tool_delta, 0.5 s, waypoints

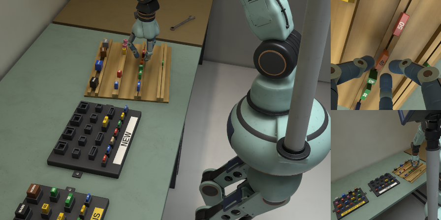R -20 799 1223, 0 100 0, 99 0 -13, 19, tips 0 -26 147, 11 7 147, -11 7 147. Base. Camera 864, 4 65 76, 100 -7 0

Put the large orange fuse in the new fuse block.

R500501520500500499501t500500500i500500500m500500500 B500500500
